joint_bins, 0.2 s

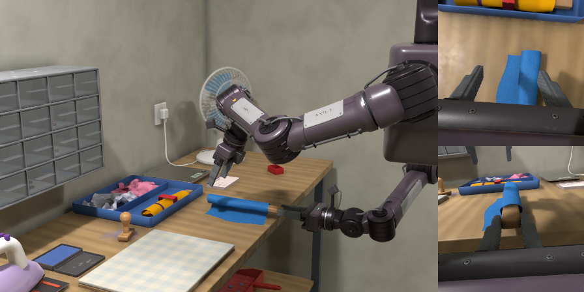R joints -7 17 -68 90 73 7 -163, 419 -62 853, 100 -4 1, -4 -100 0, 27. L joints 65 3 -58 64 -82 -54 -52, 616 -27 944, 42 -2 -91, -4 -100 0, 77. Torso joints 758. Base. Camera 19 1314 1405, 39 -89 -24, -92 -40 -1

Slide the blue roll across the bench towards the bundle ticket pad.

128 128 128 128 128 128 128 49 128 128 128 128 128 128 128 179 128 126 93 128
